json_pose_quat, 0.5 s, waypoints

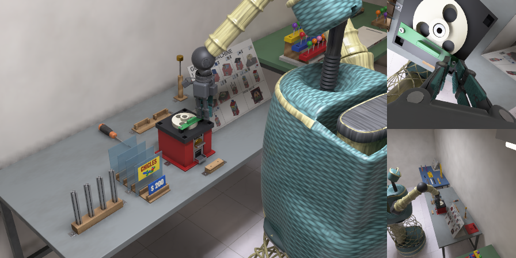R 596 9 185, -2 -2 -100, 46 -89 1, 16. Base. Camera -712 978 1191, 68 -48 -55, -58 -82 0
{"arm": {"position": [0.596, 0.009, 0.185], "rotation": [0.006, 0.971, 0.238, -0.013], "gripper": 0.016}, "base": [0.000, 0.000, 0.000]}

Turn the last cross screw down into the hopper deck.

{"arm": {"position": [0.609, 0.001, 0.184], "rotation": [0.010, 0.701, 0.713, -0.010]}}
